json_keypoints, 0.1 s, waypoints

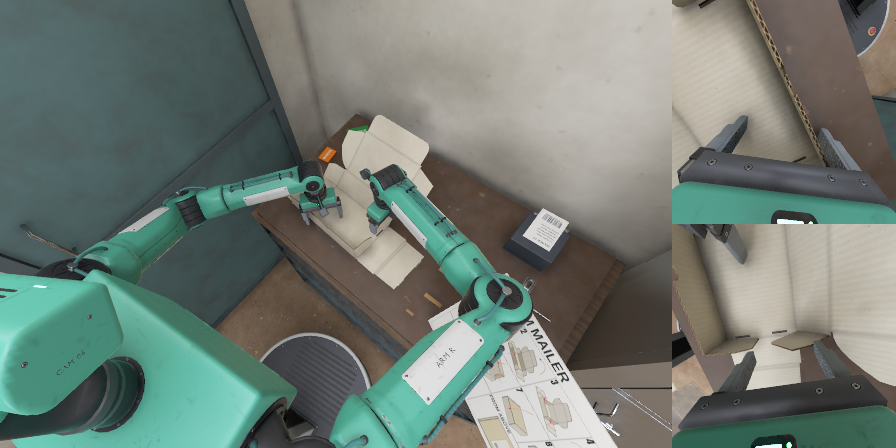R 627 -64 115, -2 6 -100, 98 -22 -3, 85. L 579 139 38, -10 -8 -99, -64 77 0, 104. Base. Camera 223 -278 1004, 32 34 -88, 51 -85 -14
{"right": {"points": [629.1, -70.4, 234.4, 575.8, -52.1, 116.2, 678.4, -75.1, 113.1]}, "left": {"points": [591.1, 149.3, 156.7, 539.3, 187.1, 37.9, 618.1, 91.6, 37.6]}, "base": [0.0, 0.0, 0.000]}

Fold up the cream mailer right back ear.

{"right": {"points": [629.3, -68.5, 230.1, 574.6, -51.2, 112.5, 676.2, -73.9, 108.1]}, "left": {"points": [593.3, 145.7, 140.0, 535.9, 188.8, 25.6, 614.1, 93.1, 17.4]}, "base": [0.0, -0.1, 0.000]}
